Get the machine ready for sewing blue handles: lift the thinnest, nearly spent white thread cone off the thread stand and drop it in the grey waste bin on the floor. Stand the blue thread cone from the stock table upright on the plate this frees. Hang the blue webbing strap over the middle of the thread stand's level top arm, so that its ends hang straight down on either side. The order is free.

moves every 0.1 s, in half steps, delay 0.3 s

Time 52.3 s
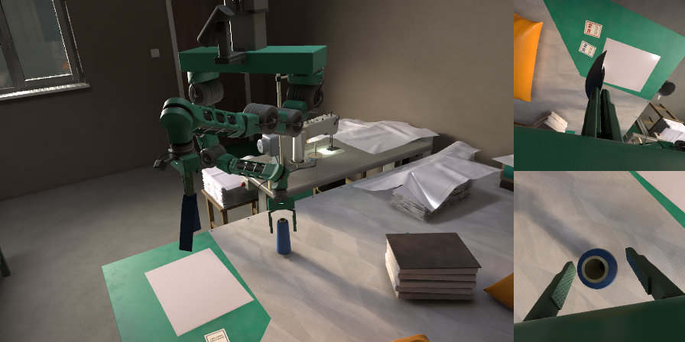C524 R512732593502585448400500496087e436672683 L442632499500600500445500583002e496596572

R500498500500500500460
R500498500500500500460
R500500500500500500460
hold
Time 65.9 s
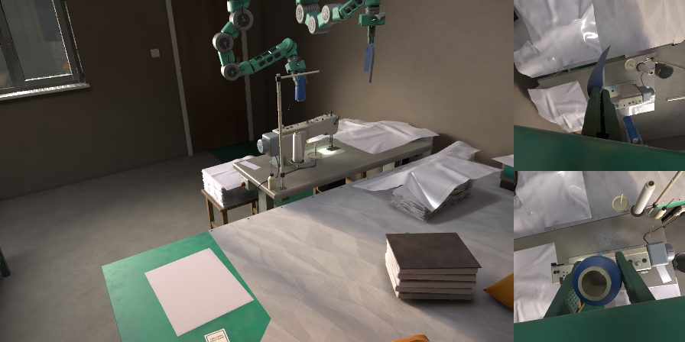C524 R558625823527585455415500448052e453597827 L632564736500600500400500500002e601528822

R498506482500510500500 L477496495501510497500
R496516463500522500500 L454494490502520495500
R494524445500532500500 L429492484501530491500
R493528437500538500500 L420490481502536489500
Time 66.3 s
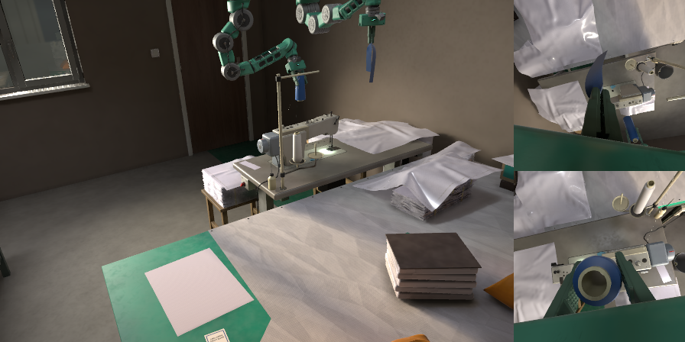C524 R558625822526585455414500450052e453597828 L631564736500600500400500502002e601528822

R493530430500542500500 L411488480502538489500
R493528430500542500500 L410488478502538489500
R493528430500544500500 L409490480502540489500
R491530431498544501500 L408488479504540488500e447504486
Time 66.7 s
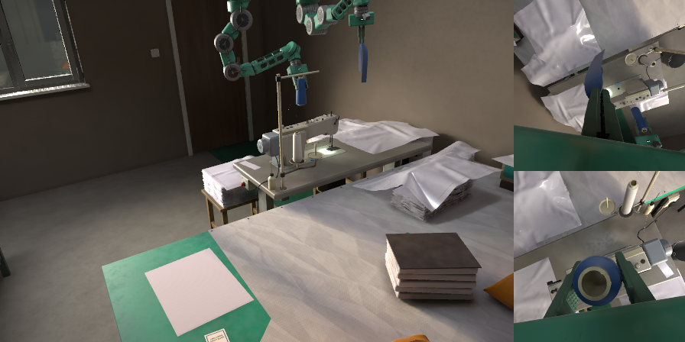C524 R557631810514586450404500472052e456599831 L616562733507600501403507524002e592529820

R491532431498542501500 L410486478505540490500e449496486
R492530433500542500500 L410486478503540490500e448488490
R493528435500542500500 L410488478502538489500
R494528432499542498500 L410488478502538489500
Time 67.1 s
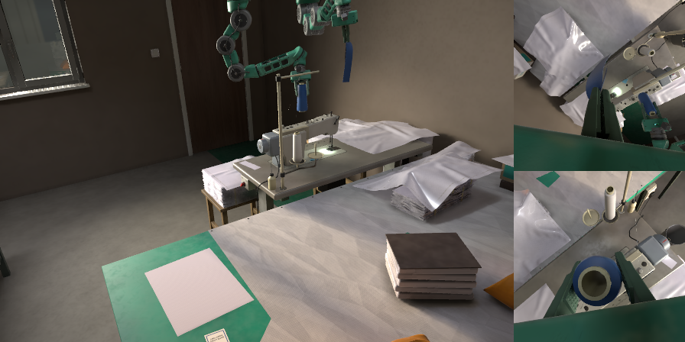C524 R555637796499585448400500501052e463601834 L598560729515599500414513550002e581529817

R492530433500542500500 L410488478502540489500
R493530435500542500500 L410486478502540489500
R493530437500542500500 L404490484502538489500
R495530436498542501500 L403490493503536490500
